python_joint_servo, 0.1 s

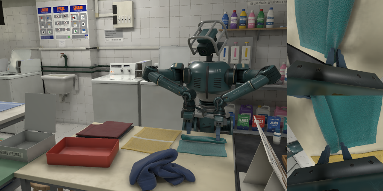R joints 101 22 -112 94 104 -73 -23, 444 -68 892, -9 0 -100, 100 -1 -9, 34. L joints 104 23 -128 123 57 -62 22, 405 89 843, 39 0 -92, -92 -1 -39, 9. Torso joints 372. Base. Camera 1801 116 1397, -93 -31 -22, -31 95 -2
right.servo_j([1.755, 0.380, -1.962, 1.638, 1.821, -1.273, -0.395])
right.gripper.move(0.034)
left.servo_j([1.811, 0.406, -2.234, 2.143, 0.993, -1.079, 0.377])
left.gripper.move(0.009)
torso.move(0.372)
base.move(0.000, 0.000, 0.000)

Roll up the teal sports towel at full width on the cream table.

right.servo_j([1.827, 0.404, -2.014, 1.823, 1.676, -1.180, -0.209])
right.gripper.move(0.036)
left.servo_j([1.809, 0.406, -2.236, 2.140, 0.996, -1.077, 0.375])
left.gripper.move(0.005)
